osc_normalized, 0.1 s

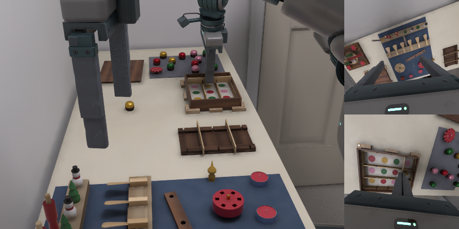R 475 -280 43, 3 -15 -99, 18 -97 15, 2. L 583 432 303, 0 0 -100, 0 -100 0, 128. Base. Camera 438 910 563, 11 -87 -48, -99 -12 -3

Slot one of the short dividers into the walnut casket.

[0.000, 0.011, -0.002, 0.000, 0.000, 0.000, 1.00, 0.000, 0.000, 0.000, 0.000, 0.000, 0.000, -1.00, 0.000, 0.000, 0.000]
